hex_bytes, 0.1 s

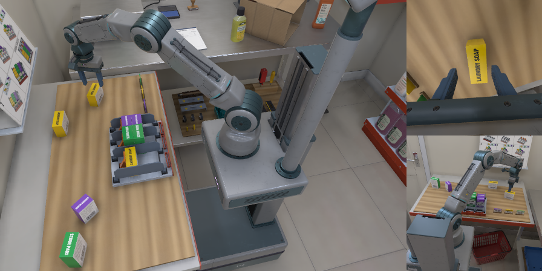R -420 809 948, 1 100 0, -100 1 10, 56. Base. Camera 918, 3 77 64, 100 -4 0

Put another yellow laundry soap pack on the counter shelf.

7F47FD8078008008007C9800800800
